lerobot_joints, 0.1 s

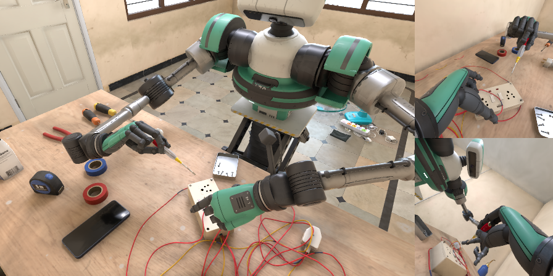R joints 66 21 -43 48 151 -109 -104, 502 -71 153, -31 88 -37, -47 20 86, 0, tips 23 42 122, 25 57 126, 4 47 121, -10 41 57, -19 34 62. L joints 87 61 -83 103 110 -46 13, 508 103 88, -27 -49 -83, -86 50 -1, 68, tips 15 10 124, 15 -102 125, 6 -44 74, -10 -40 66, -21 -39 60. Torso joints 236. Camera 804 295 562, -62 -47 -63, -61 79 1
{"right_j1.pos": 66.4, "right_j2.pos": 21.4, "right_j3.pos": -43.0, "right_j4.pos": 47.8, "right_j5.pos": 150.6, "right_j6.pos": -108.7, "right_j7.pos": -103.9, "right_grip.pos": 0, "right_thumb_x.pos": 23.3, "right_thumb_y.pos": 41.7, "right_thumb_z.pos": 121.9, "right_index_x.pos": 25.1, "right_index_y.pos": 57.2, "right_index_z.pos": 126.5, "right_middle_x.pos": 4.4, "right_middle_y.pos": 47.3, "right_middle_z.pos": 120.8, "right_ring_x.pos": -10.2, "right_ring_y.pos": 40.8, "right_ring_z.pos": 56.9, "right_little_x.pos": -19.5, "right_little_y.pos": 33.8, "right_little_z.pos": 62.0, "left_j1.pos": 87.2, "left_j2.pos": 60.5, "left_j3.pos": -82.7, "left_j4.pos": 103.3, "left_j5.pos": 110.0, "left_j6.pos": -45.7, "left_j7.pos": 13.3, "left_grip.pos": 70, "left_thumb_x.pos": 15.0, "left_thumb_y.pos": 9.8, "left_thumb_z.pos": 123.7, "left_index_x.pos": 15.0, "left_index_y.pos": -101.8, "left_index_z.pos": 124.9, "left_middle_x.pos": 6.2, "left_middle_y.pos": -43.7, "left_middle_z.pos": 74.3, "left_ring_x.pos": -9.7, "left_ring_y.pos": -40.2, "left_ring_z.pos": 66.1, "left_little_x.pos": -21.5, "left_little_y.pos": -39.1, "left_little_z.pos": 60.1, "t1.pos": 236.1}

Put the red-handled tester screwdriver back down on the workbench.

{"right_j1.pos": 66.4, "right_j2.pos": 21.5, "right_j3.pos": -42.9, "right_j4.pos": 48.0, "right_j5.pos": 150.7, "right_j6.pos": -108.6, "right_j7.pos": -103.9, "right_grip.pos": 0, "right_thumb_x.pos": 17.9, "right_thumb_y.pos": 61.5, "right_thumb_z.pos": 112.4, "right_index_x.pos": 20.5, "right_index_y.pos": 40.0, "right_index_z.pos": 119.4, "right_middle_x.pos": 5.5, "right_middle_y.pos": 43.4, "right_middle_z.pos": 118.1, "right_ring_x.pos": -10.4, "right_ring_y.pos": 40.8, "right_ring_z.pos": 56.7, "right_little_x.pos": -18.5, "right_little_y.pos": 34.0, "right_little_z.pos": 61.7, "left_j1.pos": 86.6, "left_j2.pos": 61.4, "left_j3.pos": -81.3, "left_j4.pos": 105.3, "left_j5.pos": 109.5, "left_j6.pos": -44.5, "left_j7.pos": 7.8, "left_grip.pos": 53, "left_thumb_x.pos": 15.0, "left_thumb_y.pos": -3.2, "left_thumb_z.pos": 124.7, "left_index_x.pos": 15.0, "left_index_y.pos": -89.8, "left_index_z.pos": 125.9, "left_middle_x.pos": 6.2, "left_middle_y.pos": -44.0, "left_middle_z.pos": 74.3, "left_ring_x.pos": -9.5, "left_ring_y.pos": -40.2, "left_ring_z.pos": 66.2, "left_little_x.pos": -21.2, "left_little_y.pos": -39.3, "left_little_z.pos": 59.3, "t1.pos": 236.1}
